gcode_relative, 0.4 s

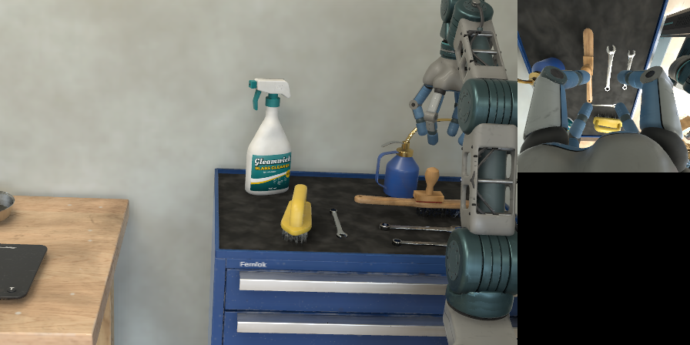R 23 -511 211, 1 2 -100, 66 75 2, 70, tips 0 -44 157, 44 0 157, 0 44 157, -44 0 158. Camera 517 993 666, -7 -94 -35, -100 5 6

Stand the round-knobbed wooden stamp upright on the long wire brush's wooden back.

M2
